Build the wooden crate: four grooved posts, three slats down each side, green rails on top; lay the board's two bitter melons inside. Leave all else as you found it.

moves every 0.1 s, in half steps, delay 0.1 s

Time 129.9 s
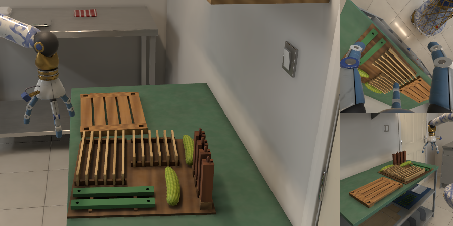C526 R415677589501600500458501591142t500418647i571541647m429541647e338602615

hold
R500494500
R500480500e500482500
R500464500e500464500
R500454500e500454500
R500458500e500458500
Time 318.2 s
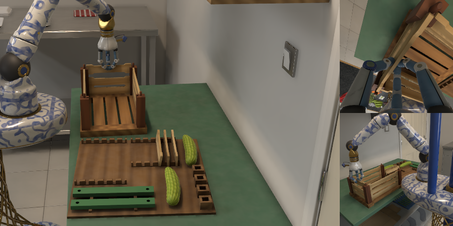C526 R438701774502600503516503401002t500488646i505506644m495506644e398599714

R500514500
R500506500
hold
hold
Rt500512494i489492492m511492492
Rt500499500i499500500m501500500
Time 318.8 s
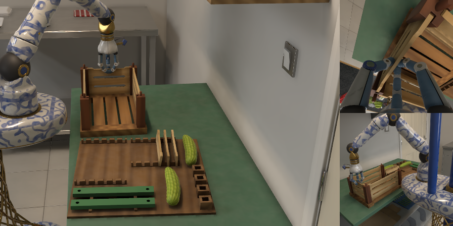C526 R438703774502600504516503401003t500487646i505506644m495506644e398599714

Ri501500500m499500500
Rt500499500i501501500m499501500
Rt500499499i501501499m499501499
Rt500498499i502501499m498501499
Rt500494500i507503501m493503501
Ri509503502m491503502
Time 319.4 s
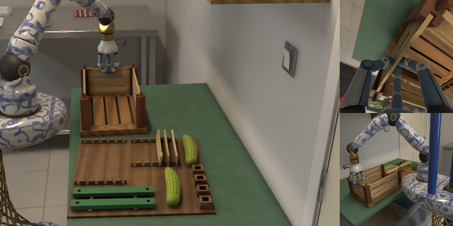C526 R438703774502600504516503401012t500483646i509508644m491508644e398599714

Rm492502502
Ri505501501
R500488500i503500501m497501501
R500470500i502500501
R501452496500498500500
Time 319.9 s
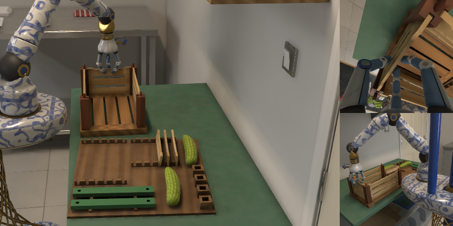C526 R438701774502600504516503401025t500479646i518510646m483511646e397598713

R503440490
R510440480500494500500
R518450464500488500500
R525468449498482499500
R530484438497478501500
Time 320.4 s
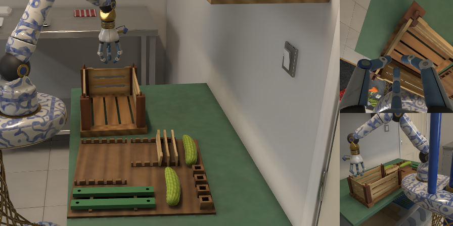C526 R441687767502600504524503403026t500479646i518510647m482511646e395593705

R538494428497474501500
R542498415498472499500
R547498406498468499500
R547498404498466499500
R547498404498466499500
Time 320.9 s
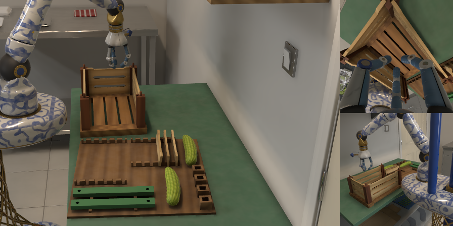C526 R452686744502600503550502413026t500479646i518510647m482511646e396589694

R547498404498466499500
R547498404497466501500
R547500404497466501500
R547500404498468499500
R547498404498468499500
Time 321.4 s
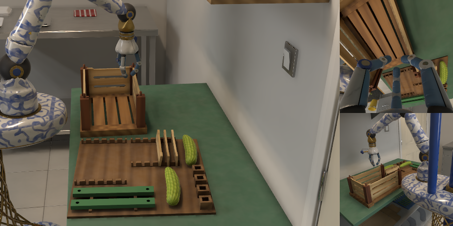C526 R465686718501600502574501433026t500479646i518510647m482511646e399588685

R547498406498466499500
R550500403498466499500
R547500404500466500500
R547498404500466500500
R547498404498466499500
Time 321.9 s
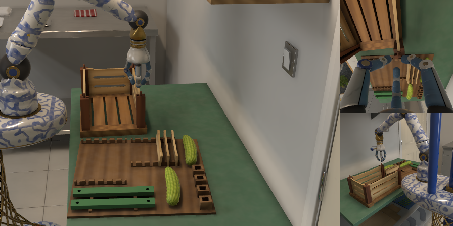C526 R478686692500600502591500460026t500479646i518510647m482511646e405590676

R548500402498466499500
R547504404498466499500
R547508406498468499500
R546522410498468499500e539530456
R542538413498470499500
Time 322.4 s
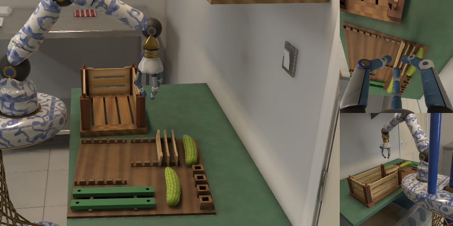C526 R490688666500600500599500489026t500479646i518510647m482511646e415596666

R537558424501474498500
R529574442501480498500
R520584458499486497500
R512582476498492499500
R505572491498496499500
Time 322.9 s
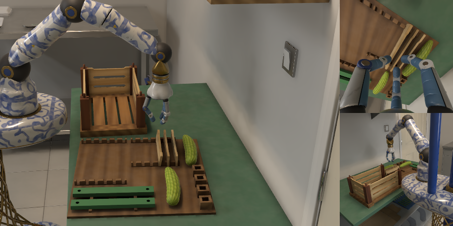C526 R497707652499600500600501506026t500479646i518510647m482511646e426607658

R503556499
R500534500
R498514499501500498500
hold
hold
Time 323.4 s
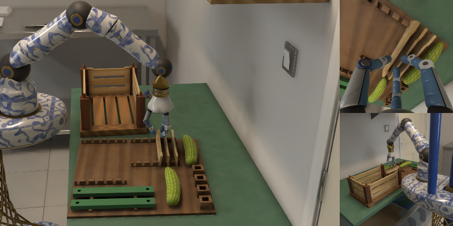C526 R497716651500600500600500507026t500479646i518510647m482511646e429611657

hold
hold
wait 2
R503518499
R504536495
R504544495
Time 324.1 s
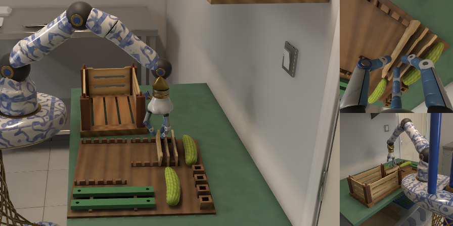C526 R498719651500600500600500507026t500479646i518510647m482511646e430613657

R503540497
R500536500
R498530499
R494524498
R494516498
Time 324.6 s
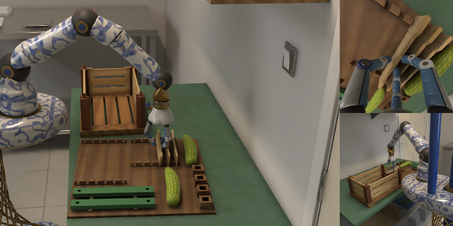C526 R498728650500600500600500507026t500479646i518510647m482511646e433617656

R498508499
hold
hold
Rt500502500i498499500m502499500
Rt500508500i493496500m507496500
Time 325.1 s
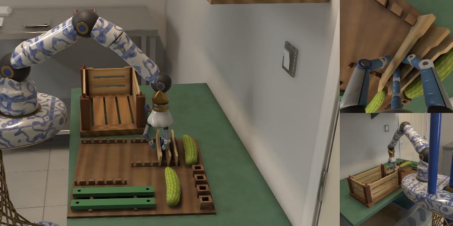C526 R498729650500600500600500507025t500479646i518510647m482510646e434617656

Rt500505500i497498500m503498500
Rt500507497i490495495m509494495
Rt500515492i480489488m519488488
Rt500523486i472484479m528484479
Rt500523486i478485483m522485483
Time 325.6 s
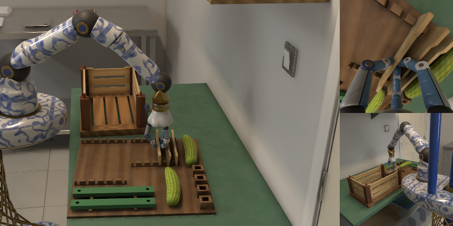C526 R498729650500600500600500507003t500486645i505505642m494505642e434617656

R498496499i479486483m521486483
R498490499t500522487
R500474500
R499454502500498500500
R493436508500492500500
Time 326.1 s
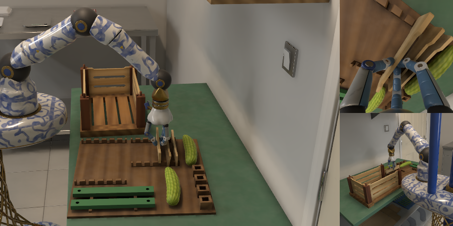C526 R498724650500600500600500508002t500487645i505505642m495505642e432614656

R483428514500484500500
R471432526500470500500
R459440537500458500500
R447446548499446502500
R438450556499438502500
